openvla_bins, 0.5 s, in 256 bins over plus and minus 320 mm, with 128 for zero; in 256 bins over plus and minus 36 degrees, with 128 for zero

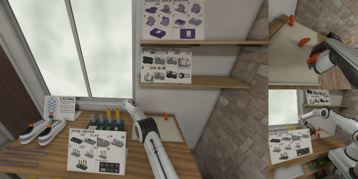R 76 366 970, 2 87 49, 94 15 -30, 26, tips 22 42 176, 34 87 177, 9 91 178, -14 61 80, -31 60 72. Base. Camera 853, 0 -89 -46

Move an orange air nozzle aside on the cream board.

128 135 131 128 128 128 20 128 128 128 128 129 128 128 128 128 128 128 128 128 128 128 128 128 128
